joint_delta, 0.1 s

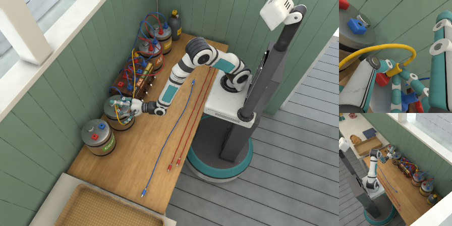R joints -44 40 116 30 -63 81, 624 392 231, 95 29 -11, 29 -96 -4, 13, tips 0 -14 145, 101 -33 139, 7 13 144, -7 13 146, -111 -35 130. Torso joints 667. Base. Camera 65 958 1395, 20 -47 -86, -92 -38 0

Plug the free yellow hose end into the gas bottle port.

R499512497499487500504t500532473i499501500m485475479r516472476l500499499 B500500500
